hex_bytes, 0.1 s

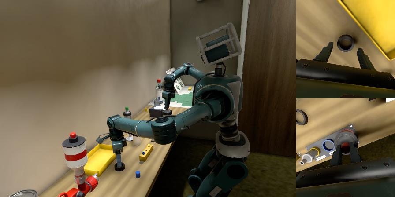R 118 438 1291, -12 99 7, 55 0 84, 21. L -175 554 822, 0 100 0, -20 0 98, 66. Base. Camera 606, -1 28 96, 100 5 0

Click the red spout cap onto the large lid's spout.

7F1801817800800800E90802806844800800800655800800800
